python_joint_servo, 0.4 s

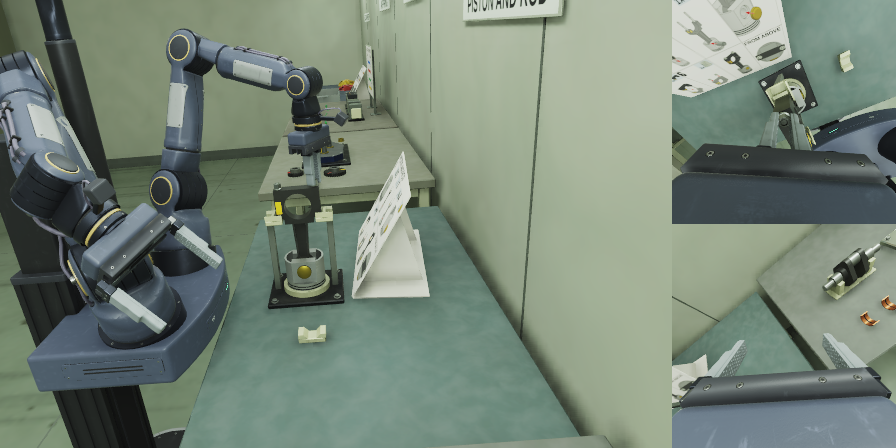R joints 57 -42 -5 136 38 42 126, 254 -397 324, 73 -18 -66, -46 -84 -29, 110. L joints -24 13 -5 99 -19 75 -5, 406 155 301, 0 0 -100, -51 -86 0, 15. Torso joints 493. Base. Camera 472 -968 631, -2 93 -37, 100 -1 -8
right.servo_j([0.992, -0.731, -0.096, 2.372, 0.664, 0.738, 2.196])
right.gripper.move(0.110)
left.servo_j([-0.427, 0.234, -0.086, 1.731, -0.325, 1.309, -0.094])
left.gripper.move(0.015)
torso.move(0.493)
base.move(0.000, 0.000, 0.000)

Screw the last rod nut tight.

left.servo_j([-0.331, 0.230, 0.023, 1.735, -0.345, 1.315, -0.959])
left.gripper.move(0.000)
